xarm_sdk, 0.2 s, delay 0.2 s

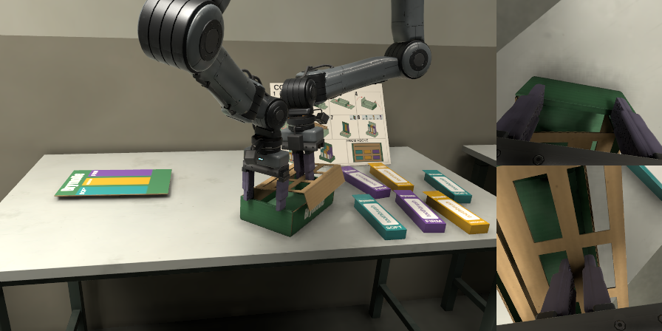R 84 32 109, -16 -3 -99, -98 -10 16, 15. L 113 158 79, 0 -1 -100, 100 9 0, 80. Base. Camera -410 855 481, 60 -72 -34, -76 -65 3
right.set_servo_cartesian([83.6, 31.6, 109.4, 170.8, -0.8, -84.2])
right.set_gripper_position(133)
left.set_servo_cartesian([113.0, 158.3, 79.2, -179.9, 0.3, 95.3])
left.set_gripper_position(722)
base.move(0.0, 0.0, 0.0)

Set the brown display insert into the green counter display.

right.set_servo_cartesian([104.1, 33.9, 105.5, 170.8, -0.7, -84.2])
right.set_gripper_position(85)
left.set_servo_cartesian([113.9, 158.4, 72.7, -180.0, 0.4, 95.3])
base.move(0.1, 0.0, 0.0)
